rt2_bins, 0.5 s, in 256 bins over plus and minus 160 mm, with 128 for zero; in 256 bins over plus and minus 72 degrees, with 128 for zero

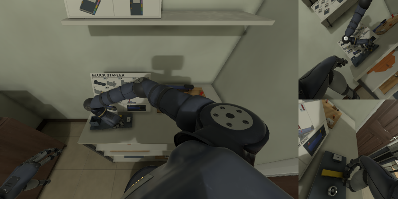R 484 -94 845, 0 0 -100, -85 -53 0, 20, tips 16 30 124, 24 66 125, 6 65 125, -10 40 65, -21 39 59. L 424 225 957, 27 -32 -91, -58 69 -42, 96, tips 15 12 123, 21 -106 124, 4 -106 125, -13 -107 122, -28 -104 102. Base. Head -41 49. Camera 109 -50 1468, 49 -42 -76, -65 -76 0

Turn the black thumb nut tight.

0 128 127 128 128 128 86 246 128 135 126 127 124 127 128 124 127 129 128 123 128 128 124 128 128 128 128 128 128 0 128 128 128 128 128 128 128 128 128 128 128 128 128 128 128 128 128 128 128 128
